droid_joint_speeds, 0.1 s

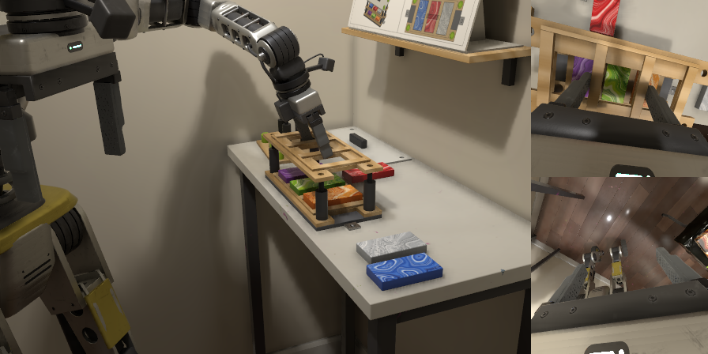R joints 115 56 -93 121 -69 98 -114, 348 -205 295, 0 0 -100, 0 -100 0, 110. L joints 79 85 -94 119 -118 73 -100, 389 419 112, 26 22 -94, 64 -77 0, 86. Torso joints 450. Base. Camera 701 -591 465, -36 86 -37, 93 37 -5

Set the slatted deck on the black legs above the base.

[0.00, 0.00, 0.00, 0.00, 0.00, 0.00, 0.00, 0.00, -0.05, -0.03, -0.03, -0.02, -0.05, -0.06, 0.04, 0.31, 0.000, 0.000, 0.000, 0.00]
